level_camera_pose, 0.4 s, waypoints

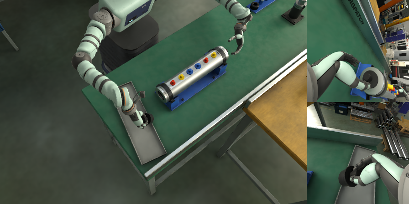R -60 1088 466, 34 86 39, 18 34 -92, 14, tips 13 25 104, 18 51 105, 3 52 105. L 407 1092 890, -72 -11 -68, -42 -71 56, 62, tips 12 -2 105, 17 -76 106, 3 -76 105. Base. Camera 1178, -2 89 45, 100 2 0
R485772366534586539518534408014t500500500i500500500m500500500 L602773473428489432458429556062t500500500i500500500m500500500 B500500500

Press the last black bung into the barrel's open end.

R485771377559556558519560423000t501517494i499489496m500493497
